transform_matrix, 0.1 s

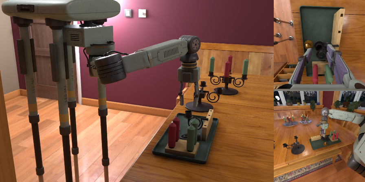R 639 85 914, 5 1 -100, 97 22 5, 46. Base. Camera 1090 -987 1324, -53 79 -30, 83 56 0
matrix: -0.220 0.974 0.051 0.639 0.976 0.220 0.011 0.085 0.000 0.052 -0.999 0.914; gripper: 0.046
base: 0.000 0.000 0.000

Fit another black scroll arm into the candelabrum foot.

matrix: -0.219 0.974 0.050 0.639 0.976 0.219 0.010 0.085 -0.001 0.051 -0.999 0.910
